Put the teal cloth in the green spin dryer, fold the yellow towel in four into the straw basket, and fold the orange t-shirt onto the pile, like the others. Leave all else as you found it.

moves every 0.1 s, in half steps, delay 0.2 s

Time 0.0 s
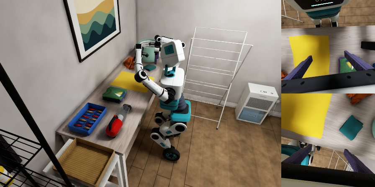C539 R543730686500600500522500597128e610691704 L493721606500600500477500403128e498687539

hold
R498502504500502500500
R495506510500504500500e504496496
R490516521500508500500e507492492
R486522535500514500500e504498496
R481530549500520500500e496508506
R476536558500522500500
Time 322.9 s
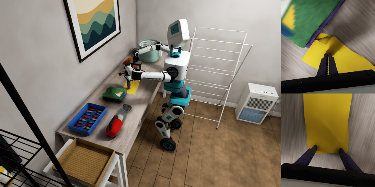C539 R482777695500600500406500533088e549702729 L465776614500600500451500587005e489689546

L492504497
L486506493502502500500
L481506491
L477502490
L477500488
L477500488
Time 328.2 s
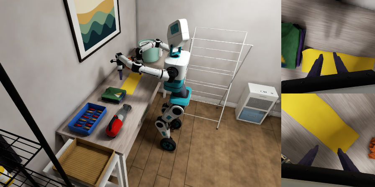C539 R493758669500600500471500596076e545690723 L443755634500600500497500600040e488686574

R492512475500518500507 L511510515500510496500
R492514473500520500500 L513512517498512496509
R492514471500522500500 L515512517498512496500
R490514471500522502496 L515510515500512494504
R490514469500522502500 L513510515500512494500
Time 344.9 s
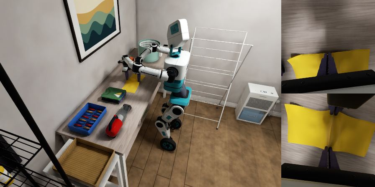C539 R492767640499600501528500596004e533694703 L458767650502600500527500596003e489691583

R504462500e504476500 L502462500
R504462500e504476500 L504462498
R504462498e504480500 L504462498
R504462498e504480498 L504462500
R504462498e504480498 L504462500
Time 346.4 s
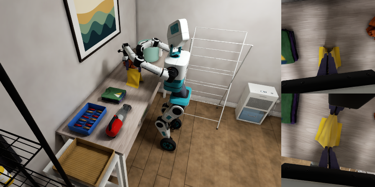C539 R495734640499600501528500596004e536678701 L461734649502600500527500596003e493676583

R504464500 L502464498
R502474498 L502474498
R500484500 L502484500
R500492500 L500494500
L500498500
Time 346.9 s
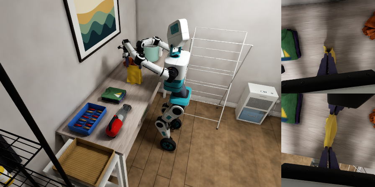C539 R496726639499600501528500596004e537675700 L462726649502600500527500596003e495673584

hold
hold
hold
hold
hold
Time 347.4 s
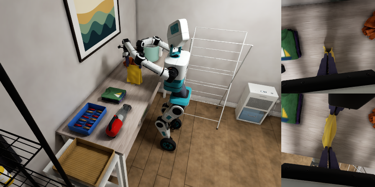C539 R496725639499600501528500596004e537674700 L462725649502600500527500596003e495673584

hold
hold
hold
hold
hold
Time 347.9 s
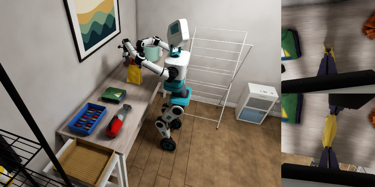C539 R496725639499600501528500596004e537674700 L462725649502600500527500596003e495673584

hold
hold
hold
hold
hold
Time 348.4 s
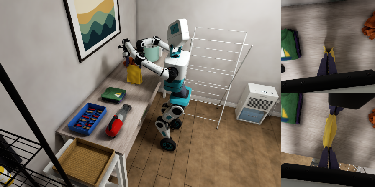C539 R496725639499600501528500596004e537674700 L462725649502600500527500596003e495673584

hold
hold
hold
hold
hold
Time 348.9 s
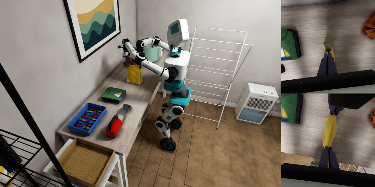C539 R496725639499600501528500596004e537674700 L462725649502600500527500596003e495673584

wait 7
R498500504500494500500 L498500496500496500500
R493500508500488500500 L495500492502488500500
R491498509502482500500e502496500 L493498487502482500500
R489498511502478500500 L491498485502478500500
R489498513504476500500 L491498485504476500500
R487498513504476500500 L491498485504474500500
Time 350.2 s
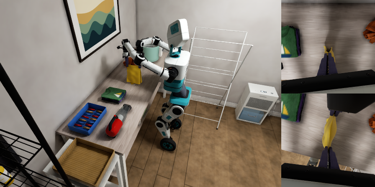C539 R494725641499600502515499599004e537674700 L461725647502600501515499599003e494672581

R487498513502474502500 L491498483502474500500
R489498513502474502500 L491498483502476500500
R489498513504476500500 L491498483504476500500
R487498513504476500500 L491498483504476500500
R487498513504474500500 L491498483502476500500
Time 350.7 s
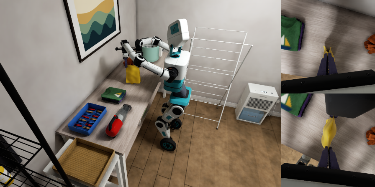C539 R490724645498600504490495599004e537675700 L458725642500600505489495599003e493672575

R489498513504474500500e506488500 L491498485502476500500
R489498513502476500500e510478501 L489498483504476500500
R487498513502476502500e506486502 L489498481504474500500
R487498513502476502500e502496502 L491498483502474500500
R487498513504476502500 L491498487502476500500
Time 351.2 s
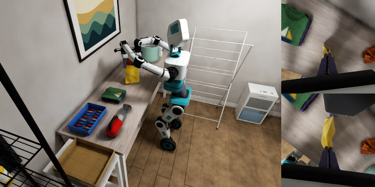C539 R487724649496600506467493594004e538673700 L455724637499600508466492594003e493671569

R483498515504476502500 L491498489504476502500
R477500512504476502500 L493500489504476502500
R473502512504476504500 L495500492504476502500
R473502514504474504500 L494500494504476504500e503488486
R473500514506476504500 L494500496504476504500
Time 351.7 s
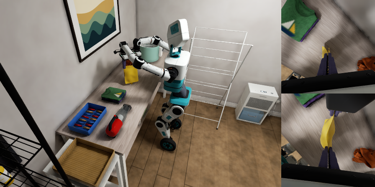C539 R481724653492599508446489584004e538674700 L453724635495599510446488583003e493670564

R473500514506476504500 L494500496504476504500
R471500512504476504500 L492500493504476504500
R473500512504476504500 L494502494504476504500
R473500514504476506500 L494502494504476504500
R473502514504476506500 L494500494504476504500
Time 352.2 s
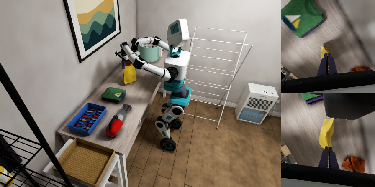C539 R475724656487599509431484570004e537675699 L452724633488599512430483570003e494668559

R471500514504476504500 L494500494504476504500
R471500512504476504500 L494500494504476502500
R473500512504476506500 L492500493504476502500
R473500512504476506500 L492500493504476504500
R473500512504474504500 L494500494504476504500
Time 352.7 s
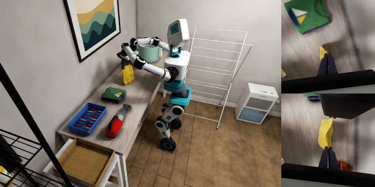C539 R466724660480598509416478550004e537676700 L450724631482598512416478549003e495667557

R473500512504476504500 L494500494504476504500
R477500510504480504500 L494500494502480504500
R483500509504486504500 L498500496502486502500
R492500503502492502500e502494500 L500500498
R498500502500498500500 L500500498500498500500
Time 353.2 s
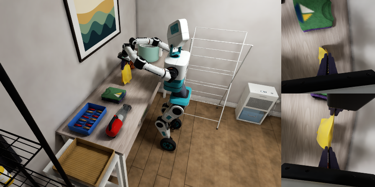C539 R461725663475597508410474534004e536677700 L449724630476597511409474533003e496666555

R500498500
hold
hold
hold
hold
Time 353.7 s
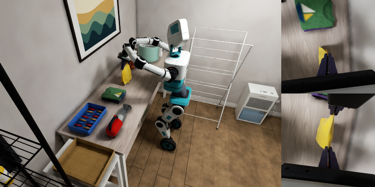C539 R460724663475597508409474534004e537677700 L448724630476597511409474533003e496666555

hold
hold
hold
hold
hold
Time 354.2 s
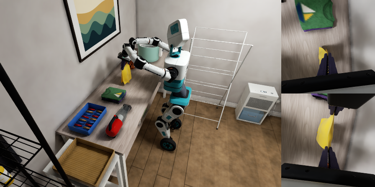C539 R460724663475597508409474534004e537677700 L449724630476597511409474533003e496666555

R502510500 L500510500
R504520498 L502520498
R506530496 L506532496
R512532495 L512534495
R523528492 L523528492
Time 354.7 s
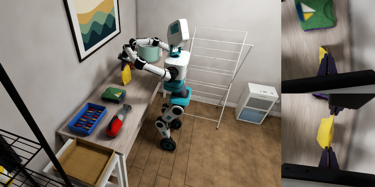C539 R461728662475597507410474534004e536678702 L449728630476597511409474533003e495667554

R533518490498500498500 L533518490
R539510487 L539510487
R543508485 L541508485498500498500e510490479
R543508485 L541508485e509490481
R543508485 L543508485e510494479
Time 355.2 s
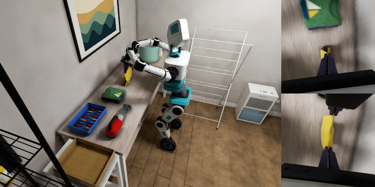C539 R471733659475597507409475534004e538680708 L459734626477597510409475533003e496667548

R543508485498498496500 L543508485500500498500
R541508485e507494511 L541510485
R539514487 L539514487498500496500
R537520487500500498500 L537520487
R537526489 L537526487
